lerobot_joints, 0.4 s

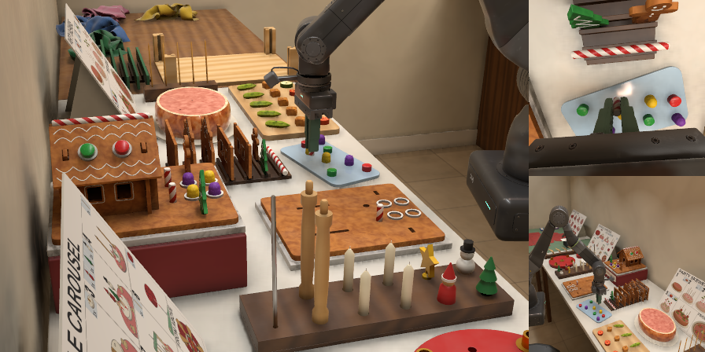R joints 4 40 97 0 43 -20, 505 -93 54, 0 0 -100, 27 -96 0, 10. Torso joints 435. Base. Camera 562 1266 580, 3 -91 -40, -100 -3 0
{"j1.pos": 3.5, "j2.pos": 40.2, "j3.pos": 96.8, "j4.pos": 0.2, "j5.pos": 42.9, "j6.pos": -19.6, "grip.pos": 10, "t1.pos": 434.6, "forward.pos": 0.0, "left.pos": 0.0, "turn_left.pos": 0.0}

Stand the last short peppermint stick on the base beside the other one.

{"j1.pos": -8.2, "j2.pos": 33.4, "j3.pos": 103.9, "j4.pos": 0.3, "j5.pos": 42.7, "j6.pos": -7.9, "grip.pos": 8, "t1.pos": 434.6, "forward.pos": -0.2, "left.pos": -0.2, "turn_left.pos": 0.0}
